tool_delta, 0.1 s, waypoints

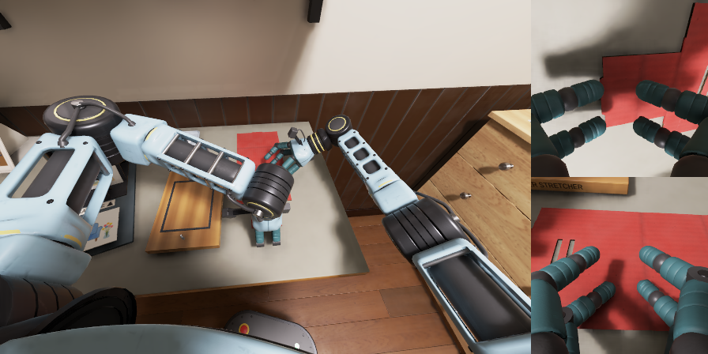R 21 443 423, -84 54 -8, -12 -4 99, 34, tips 19 -25 131, 19 25 131, -19 26 131, -19 -12 128. L -1 459 239, -3 96 26, -10 -26 96, 23, tips 19 20 109, 19 -19 109, -19 -19 109, -19 20 109. Base. Head 13 50. Camera 472, 0 76 65, 100 0 0

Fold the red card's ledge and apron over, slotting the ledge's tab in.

R497502501499500499501t500499500i500500500m500500500r500498501 L500501501500500500499t500500500i500500500m500500500r500500500 B500500500
